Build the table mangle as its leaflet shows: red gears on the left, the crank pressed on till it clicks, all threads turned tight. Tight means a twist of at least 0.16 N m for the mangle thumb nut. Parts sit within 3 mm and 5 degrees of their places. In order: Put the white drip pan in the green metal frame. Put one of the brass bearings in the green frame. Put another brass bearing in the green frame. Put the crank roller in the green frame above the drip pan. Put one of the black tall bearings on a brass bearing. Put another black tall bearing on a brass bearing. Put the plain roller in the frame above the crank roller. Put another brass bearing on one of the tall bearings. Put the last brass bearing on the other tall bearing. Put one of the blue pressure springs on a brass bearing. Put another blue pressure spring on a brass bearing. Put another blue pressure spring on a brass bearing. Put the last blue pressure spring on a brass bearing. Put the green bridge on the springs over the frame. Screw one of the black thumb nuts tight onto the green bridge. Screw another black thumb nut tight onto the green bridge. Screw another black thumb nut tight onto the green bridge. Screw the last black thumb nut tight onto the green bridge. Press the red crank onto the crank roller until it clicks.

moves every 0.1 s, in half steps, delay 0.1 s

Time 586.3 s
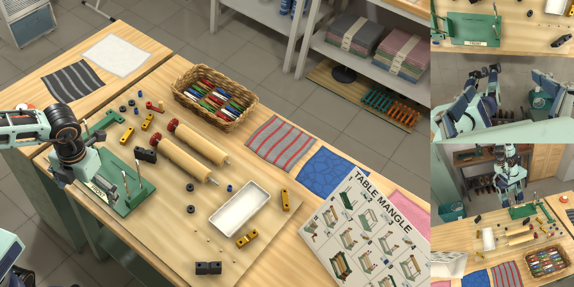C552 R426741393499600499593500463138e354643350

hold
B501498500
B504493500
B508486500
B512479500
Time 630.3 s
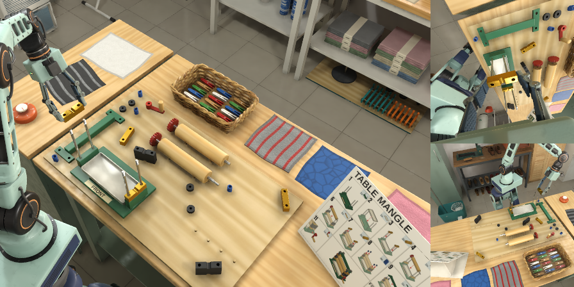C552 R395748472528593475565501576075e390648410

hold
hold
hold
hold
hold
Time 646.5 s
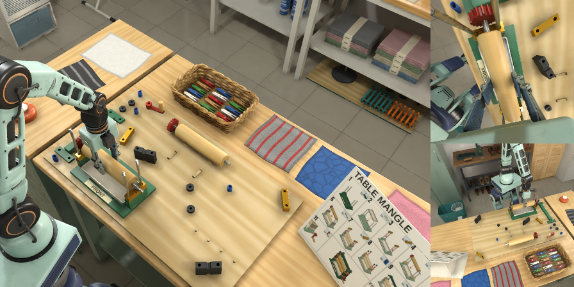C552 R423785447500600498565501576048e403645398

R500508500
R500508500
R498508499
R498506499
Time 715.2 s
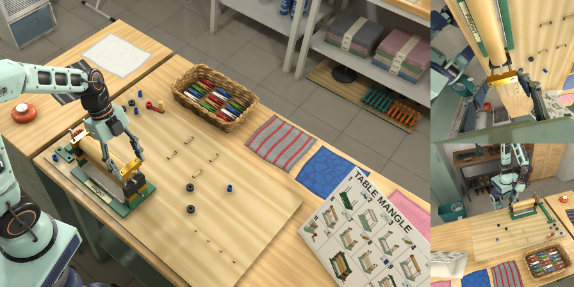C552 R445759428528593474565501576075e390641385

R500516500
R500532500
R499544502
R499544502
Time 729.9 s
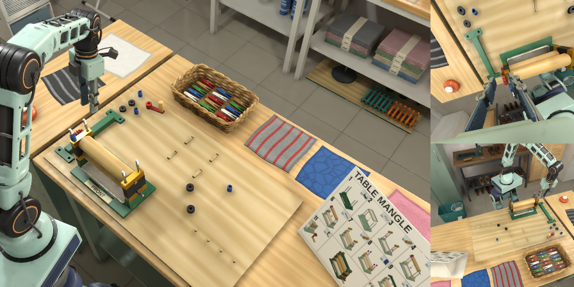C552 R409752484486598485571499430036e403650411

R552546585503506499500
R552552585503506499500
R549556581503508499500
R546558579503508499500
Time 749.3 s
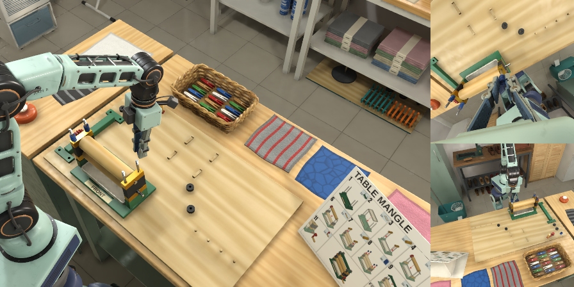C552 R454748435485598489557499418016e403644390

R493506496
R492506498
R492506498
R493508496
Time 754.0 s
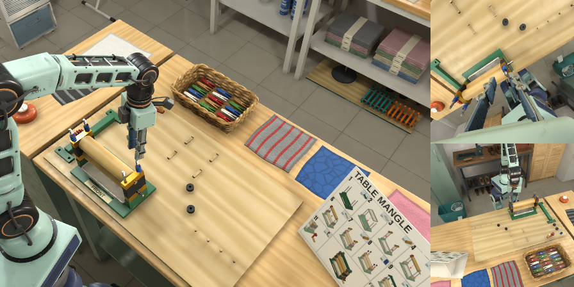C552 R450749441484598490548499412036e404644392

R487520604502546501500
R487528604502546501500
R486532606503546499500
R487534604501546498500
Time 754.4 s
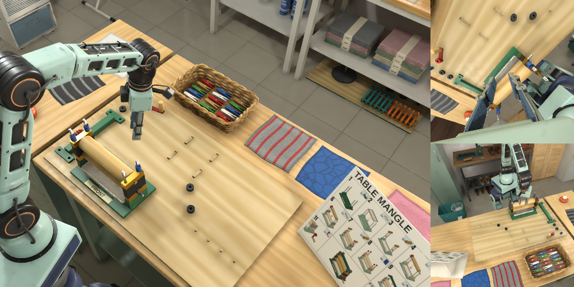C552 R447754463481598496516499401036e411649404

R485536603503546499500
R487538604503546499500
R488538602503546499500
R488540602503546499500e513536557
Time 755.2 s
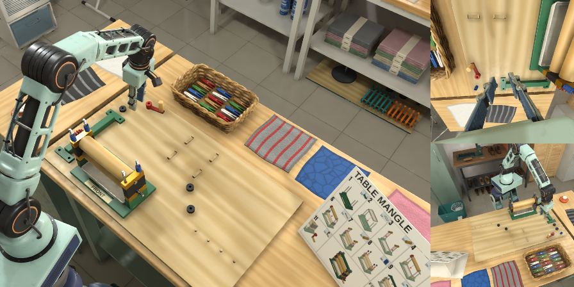C552 R441770504483598506453498412036e416664428

R490546599504546498500
R488548598503546499500
R488550598503544499500
R491548588501538498500
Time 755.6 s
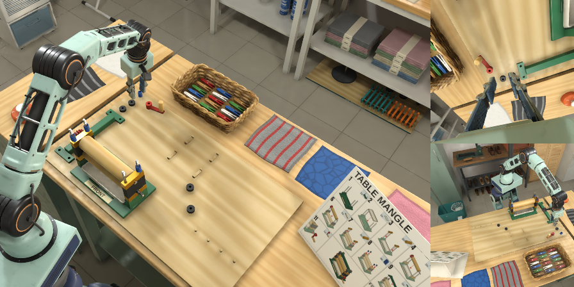C552 R437781528488599512423498436036e413682446

R491544576501534498500
R492540563503528499500
R495534548503522499500
R498526531503514499500
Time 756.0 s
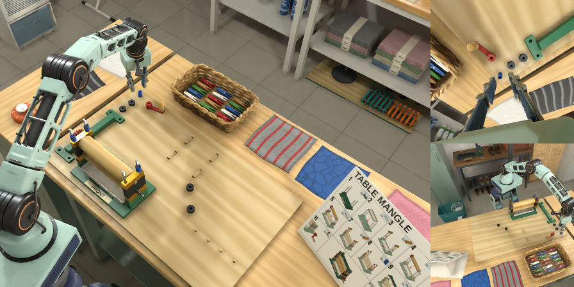C552 R435790542491599513411498454036e411694454

R501518517503508499500
R503510507
hold
R500500500500500500500
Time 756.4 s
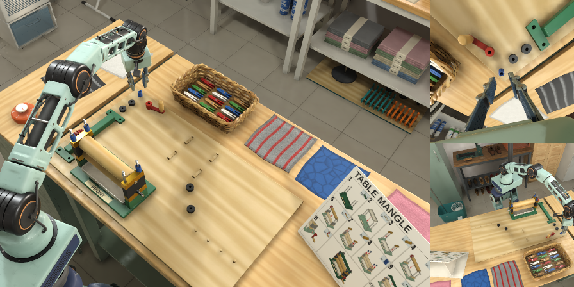C552 R435794547492599515408499460036e410701457

hold
hold
R500518500
R499534502
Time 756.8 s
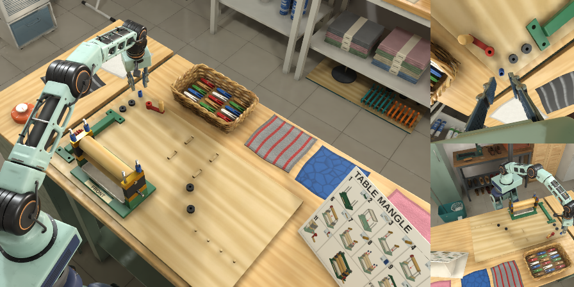C552 R435794547492599515408499461036e410701457

R499542502
R500540500
R500532500
R500522500
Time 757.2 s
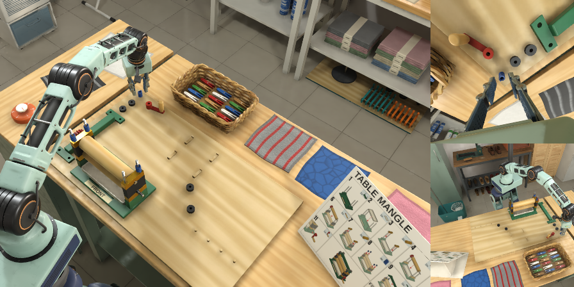C552 R435802547492599515408499460036e411705458

R500510500
hold
hold
R500500500500500500474
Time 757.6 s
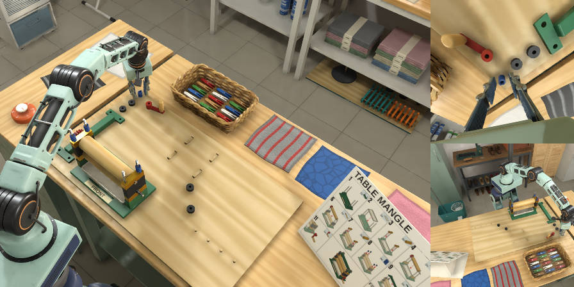C552 R435805547492599515408499460036e411706459

hold
hold
hold
hold
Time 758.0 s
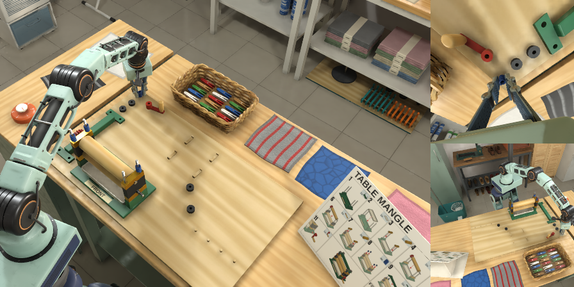C552 R435805547492599515408499460017e411706459

hold
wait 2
R500480500
R499456497
R501436482500494500500
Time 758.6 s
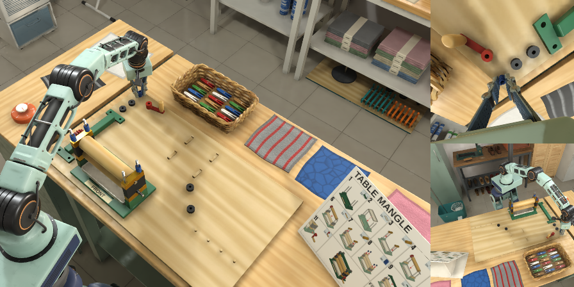C552 R435802547492599515408499460016e410703458

R504430463500486500500
R507428439500478500500
R507432418497472501500
R507438406497468501500
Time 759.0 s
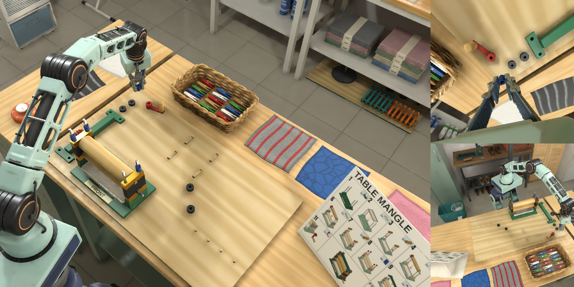C552 R436787537491598515414500450016e411684449

R508444402497466501500
R509450400497464501500
R508452397497462501500
R510456398497464501500e509440426
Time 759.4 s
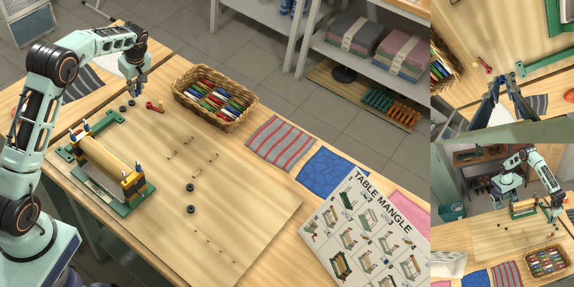C552 R437776519488598513427500432016e412670437

R510458398497464501500
R511460397497462501500
R510460394497462501500
R508462393497462501500
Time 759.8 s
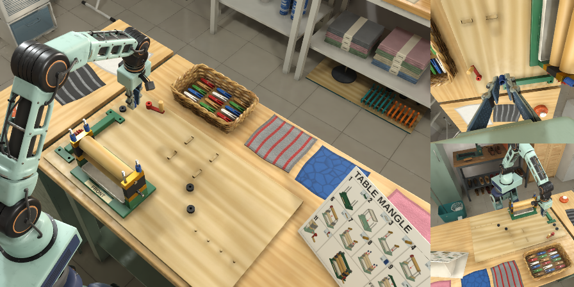C552 R439767497485598509448500414016e412658421

R510464394497462501500
R510464394497462501500
R510466394497462501500
R510468394497462501500
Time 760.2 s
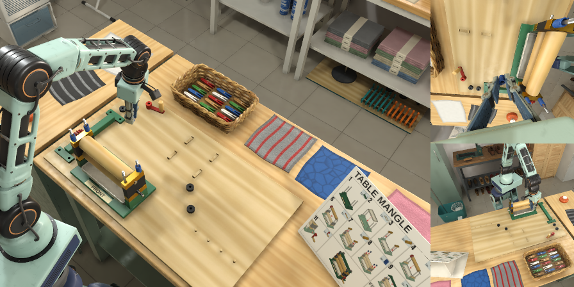C552 R441758474483598505474500403016e408649405

R511468392497462501500
R511470392497462501500
R512472391497462501500
R510476398497464501500
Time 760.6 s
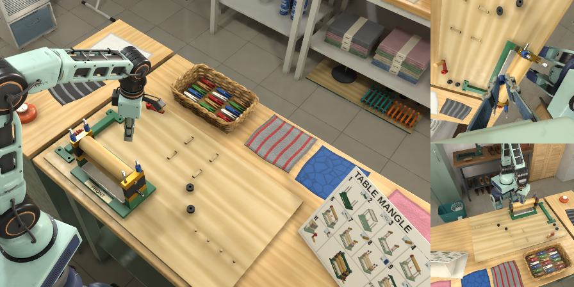C552 R443751450482598500503500400016e401644392

R509480407496466500500
R509488424496472500500
R507494439497478501500
R506500459497486501500
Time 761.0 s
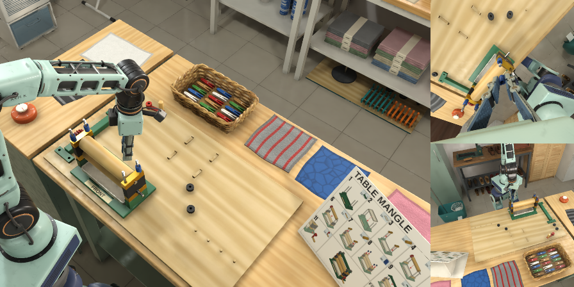C552 R445747429483598495529500404016e393641382

R503504476497492501500
R502506489
hold
R500500500500500500500
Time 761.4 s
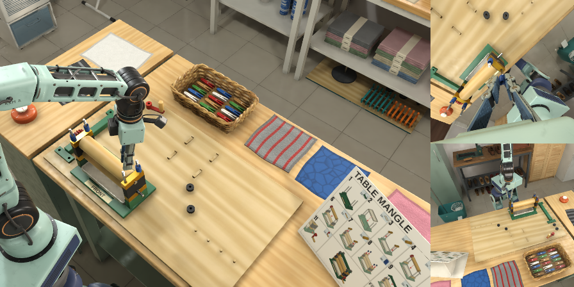C552 R446748424483598493534499406016e393641382

hold
R500500500
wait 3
R498502499
R496504500
R494506499
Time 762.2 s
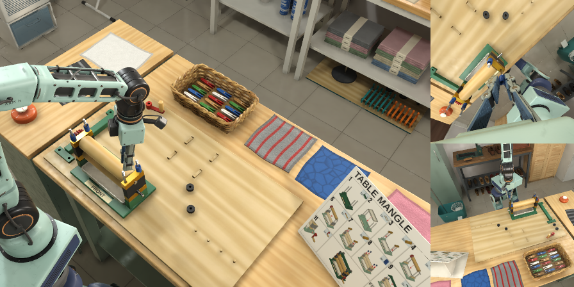C552 R445748424483598493534499406016e393641382

R492506498
R492506498
R491506499
R491506499
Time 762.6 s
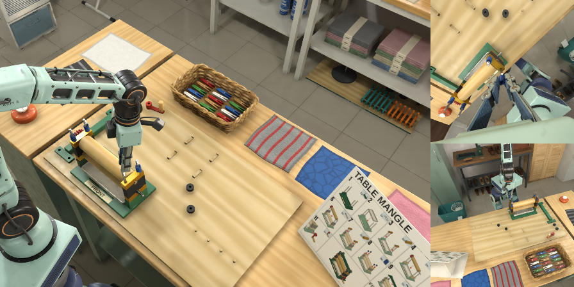C552 R443750424483598493534499406016e392641381

R492508498501500503500
R495508497
R497510498
R497510501
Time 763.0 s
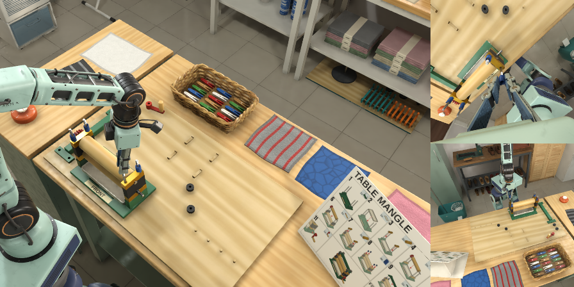C552 R442751423482598493534500406016e392641381

R499510502
R500510500
R500510500
R500510500
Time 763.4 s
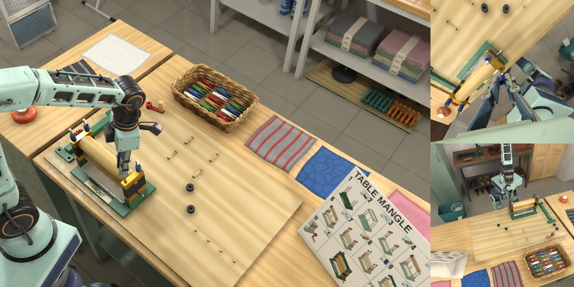C552 R442754423482598493534500406016e393641382

R500510500
R500510500
R500510500
R500510500
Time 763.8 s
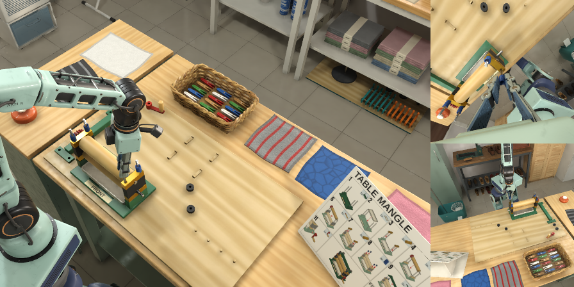C552 R442756423482598493534500406016e394641383

R500510500
R500508500
hold
hold
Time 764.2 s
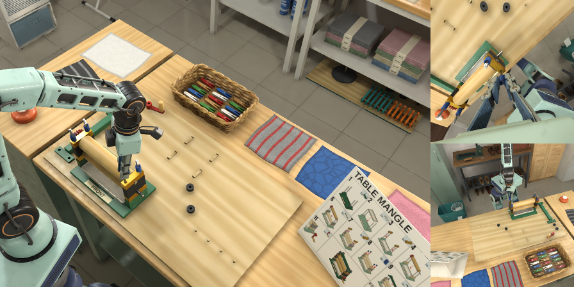C552 R442758423482598493534500406016e395642383

hold
R500516500
R500530500
R500536500
R500530500
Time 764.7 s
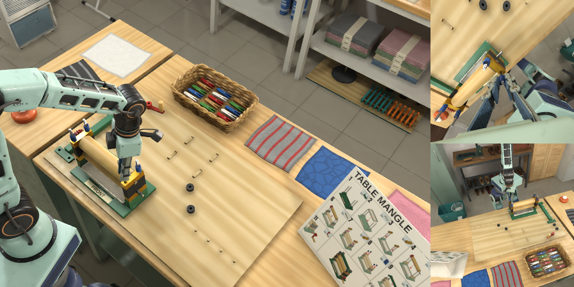C552 R442762423482598493534500406016e397642385

R500524500
R502516501
R500508500
hold
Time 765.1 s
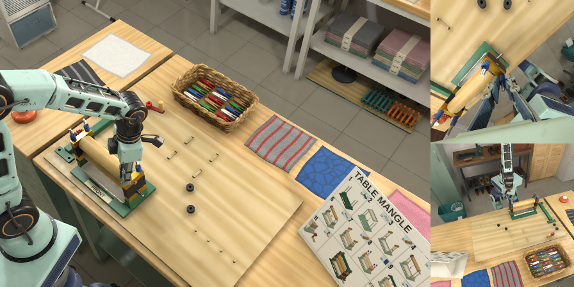C552 R442766423482598493534500406016e399643387

hold
R500502500500500500513
hold
hold
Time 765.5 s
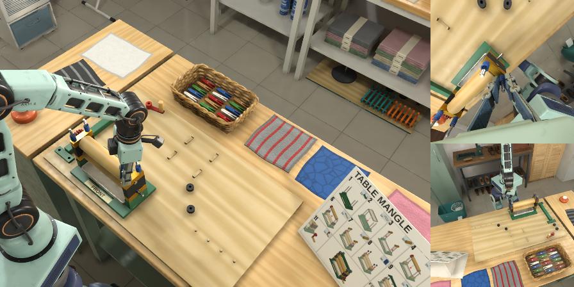C552 R442767423482598493534500406018e399643387

hold
hold
hold
R500480500
R500460500
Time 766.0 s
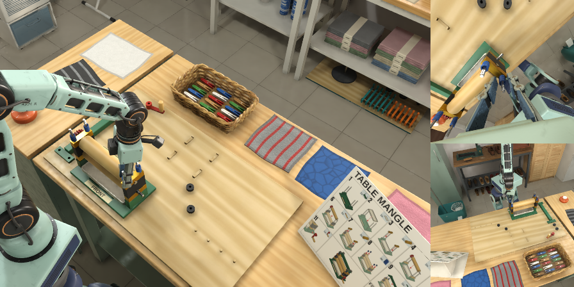C552 R442766423482598493534500406029e398642386

R498444499
R498440499
R499446502
R496458507500498500517
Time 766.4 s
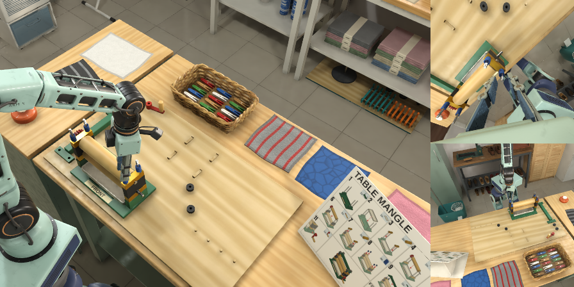C552 R442754423482598493534500406029e392641382

R485464526499494497500
R472464544499490497500
R459464564502488497500
R453466579503484495500
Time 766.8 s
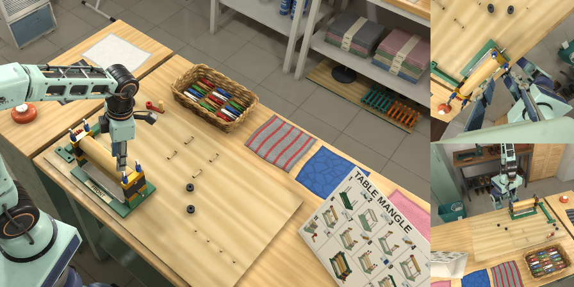C552 R438747428484598492538499407046e390641380

R447468585503482495500
R446474586505482496500
R445484588505482496500
R444490590505482496500
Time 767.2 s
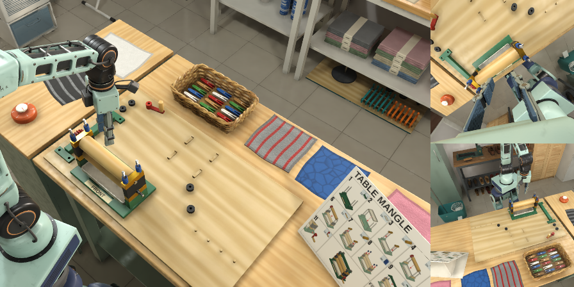C552 R427740446489599493549499413046e388641382

R445498591505482496500
R446508589505480496500
R446520586505482496500
R446530586507482497500
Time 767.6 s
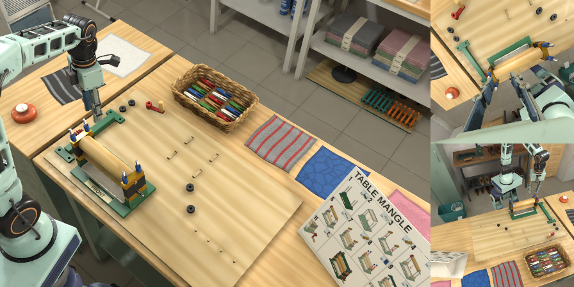C552 R414740468495600494563499422046e393643394

R451544582507484497500
R455556575507484497500e526520562
R461570565505486499500e523524563
R469582556505488499500e517528564
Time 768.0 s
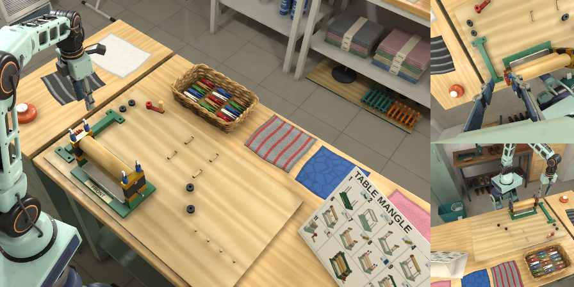C552 R403751485498600497572499431046e398648408

R476592544504490498500
R479598534504494498500
R486596524503496499500
R493588515503498499500
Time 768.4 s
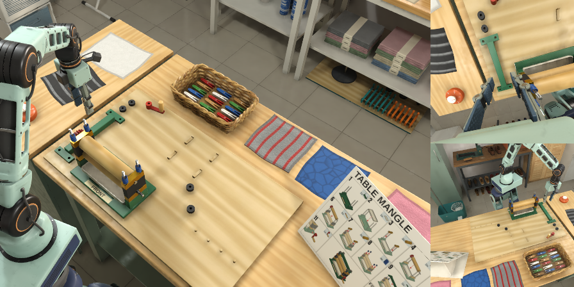C552 R398768493499600498576499435046e400653419

R499576506503498499500
R498562503
R502542501
R503526499
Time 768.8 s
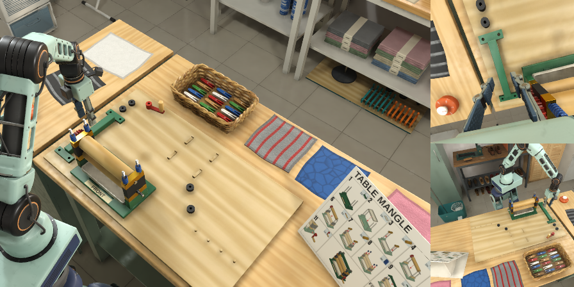C552 R396785496499600499577500436046e401659428

R500512500
hold
hold
hold
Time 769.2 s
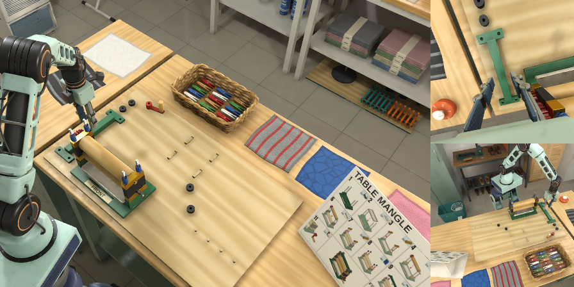C552 R397789496499600499577500436046e402660430

R498516499
R494534499
R491548499
R491552499500498500500
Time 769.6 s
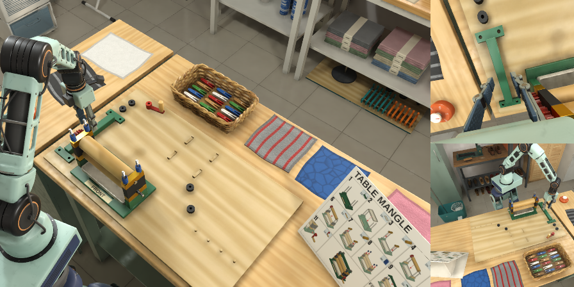C552 R396794495499600499577500436046e402662431

R496548500
R497542501
R499530502
R500520500
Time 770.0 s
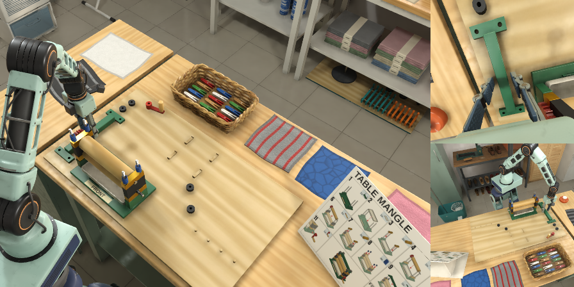C552 R395804495499600499577500437046e402668438

hold
hold
R500500500
R500500500500500500470
hold
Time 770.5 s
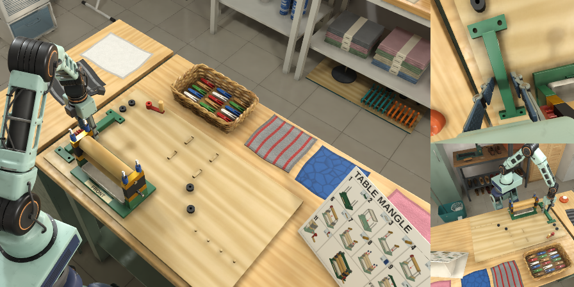C552 R395805495499600499577500437046e402668439

hold
hold
hold
hold
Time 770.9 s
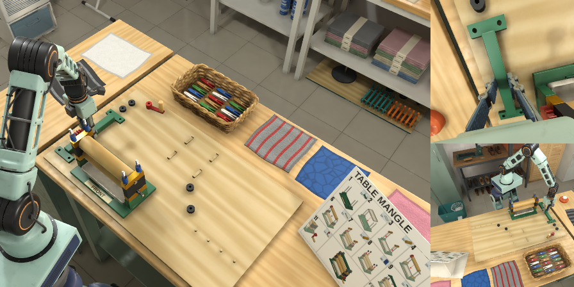C552 R395805495499600499577500437028e402668438

hold
hold
R500480500
R500456500
R501422503
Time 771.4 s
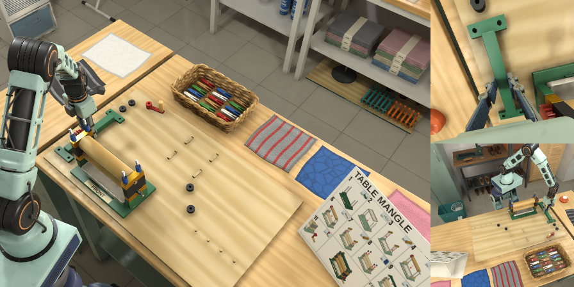C552 R395803495499600498577499437027e402668438

R500394500e501456447
R500382500
R501384498
R498384499
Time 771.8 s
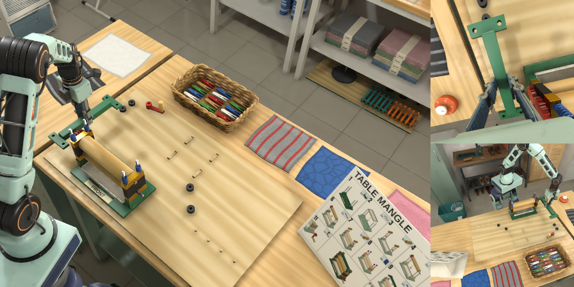C552 R395782495499600499577500437027e401659428

R498388499
R501394498
R502402497
R504418489500490500500
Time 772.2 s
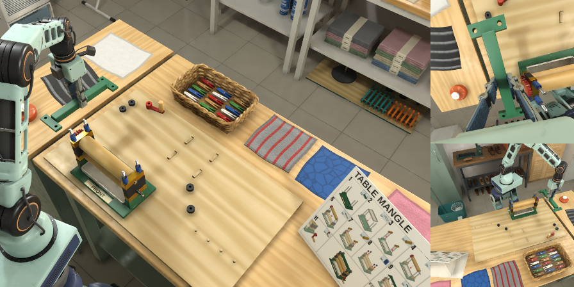C552 R395759495499600498577500437027e398652417

R512434477500478500500
R527450455501458498500
R537462434501442498500
R541476424500434500500
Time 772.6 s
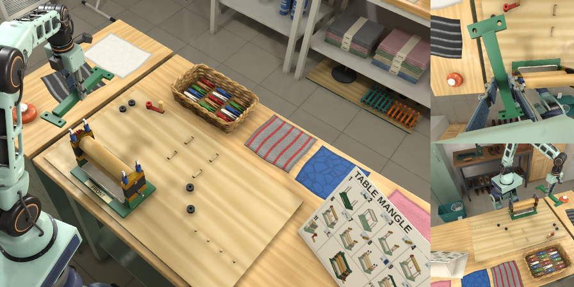C552 R400747486499600499593501463027e396646403

R543486425498430499500
R542494427498430499500
R540498426498430499500
R541500424498430499500
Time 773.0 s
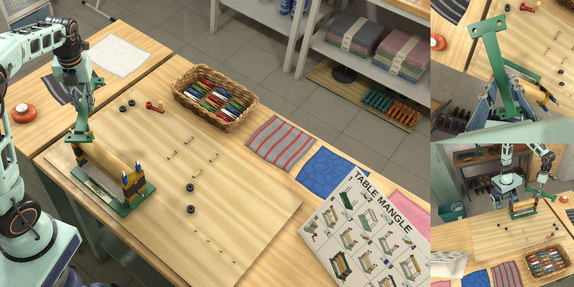C552 R408746472499600500600501509027e393643393

R543502425498432499500
R538504432498438499500
R534504439498442499500
R527502451498454499500
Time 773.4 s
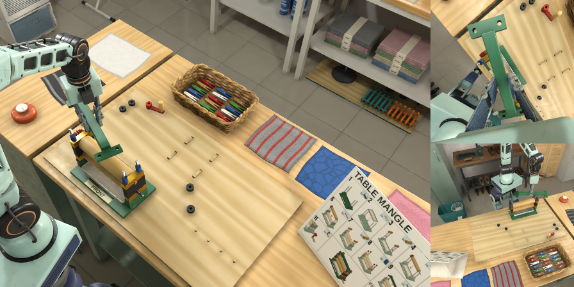C552 R417748455498600499579502561027e386641382

R521502461498464499500
R515500474498474499500
R510498483498484499500
R505494491
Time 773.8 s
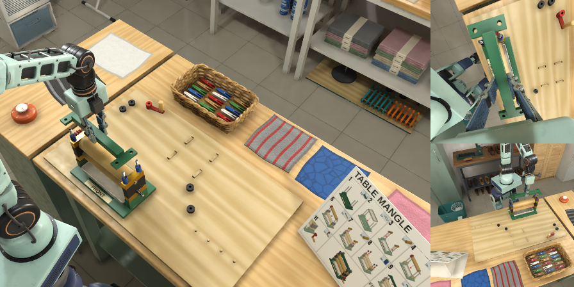C552 R421749449499600498565502576027e384641379

R500494496500498500500
hold
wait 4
R501496498
R505500496
